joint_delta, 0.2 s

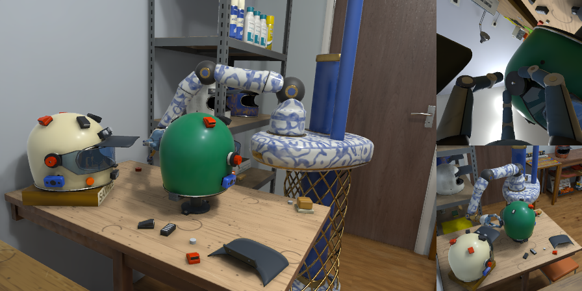R joints 37 74 -2 77 -103 -101 -62, 558 -91 195, 36 93 2, -93 36 1, 38, tips 0 -20 143, 28 10 146, -28 11 145. Torso joints 589. Base. Camera 908 915 429, -49 -84 -21, -87 49 5

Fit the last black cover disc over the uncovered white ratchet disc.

R498494500514499502492485i489499497m511499497 B500500500
